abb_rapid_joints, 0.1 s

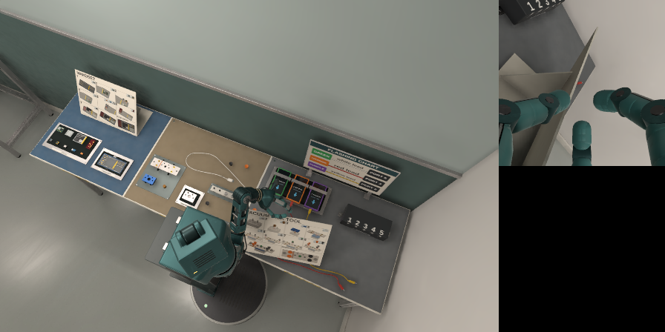R joints -99 11 128 -41 -102 118, 227 340 310, 90 -5 -44, 18 -86 47, 26, tips 0 -21 153, 18 11 152, -19 11 153. Torso joints 825. Base. Camera 286 -122 1848, -18 36 -91, 92 38 -3
MoveAbsJ [-99.1,10.7,128.2,-41.1,-102.2,118.5], vmax, fine, tool0;
g_MoveTo 26.1;
Set_thumb [0.0,-21.5,152.7];
Set_index [18.3,10.6,152.0];
Set_middle [-18.6,10.7,152.5];
Set_torso [825.0];
Set_base [0.0,0.0,0.0];

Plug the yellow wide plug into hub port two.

MoveAbsJ [-98.7,10.6,128.4,-40.7,-102.0,118.3], vmax, fine, tool0;
g_MoveTo 26.2;
Set_thumb [0.0,-21.8,152.8];
Set_index [18.0,10.6,151.7];
Set_middle [-18.4,10.8,152.0];
Set_base [3.7,0.0,0.0];
